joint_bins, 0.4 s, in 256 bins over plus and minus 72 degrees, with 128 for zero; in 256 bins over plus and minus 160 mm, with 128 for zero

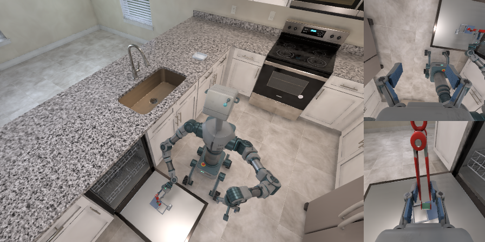R joints 48 36 -75 79 -39 -61 -66, 622 -286 435, 90 -28 -34, -30 -96 0, 28. L joints 131 39 -80 82 104 -115 47, 571 238 975, 0 0 -100, 0 -100 0, 96. Torso joints 122. Base. Camera 930 131 2086, -57 -31 -76, -47 88 0

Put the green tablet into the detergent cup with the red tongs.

127 112 125 103 116 135 140 49 128 128 128 128 128 128 128 255 128 128 128 128
